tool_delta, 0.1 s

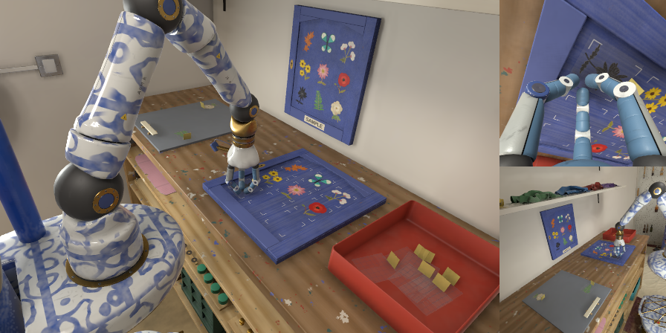R -3 555 767, 0 100 1, 82 -1 57, 10, tips 0 -14 148, 11 6 148, -11 7 147. Base. Camera 593, 2 53 85, 100 -3 0

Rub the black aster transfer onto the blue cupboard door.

R499500500500500500497t500502499i499500499m501499499 B500500500
